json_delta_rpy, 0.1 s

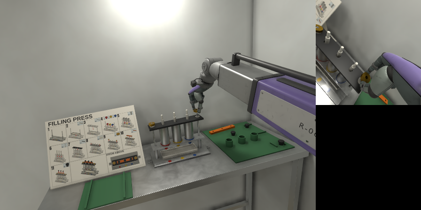R 758 85 1080, -1 0 -100, 97 26 -1, 7, tips 17 27 122, 16 65 123, 7 33 70, -8 28 64, -17 31 57. Base. Camera 8 356 1366, 95 -12 -29, -16 -98 -14

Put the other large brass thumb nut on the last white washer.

{"arm": {"position": {"x": 0.5, "y": -0.6, "z": -2.7}, "rotation": {"roll": -0.5, "pitch": 0.2, "yaw": 0.0}, "grip": 0.00}}
